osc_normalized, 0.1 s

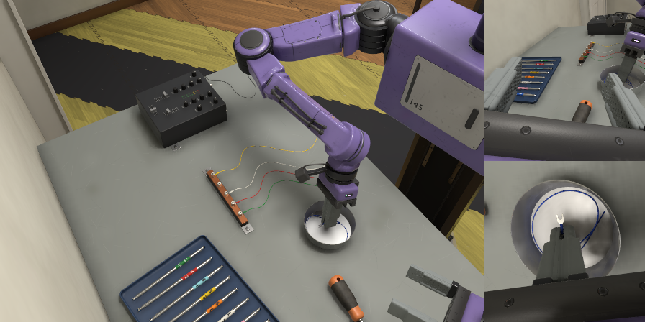R 406 -49 33, 31 18 -93, -35 -89 -29, 2. L 499 186 195, 23 -97 -7, -92 -20 -35, 94. Base. Camera 917 249 991, -40 -47 -79, -74 67 -3

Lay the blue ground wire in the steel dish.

[0.000, 0.000, 0.000, 0.000, 0.000, 0.000, 1.00, 0.000, 0.000, 0.000, 0.000, 0.000, 0.000, -1.00, 0.000, 0.000, 0.000]
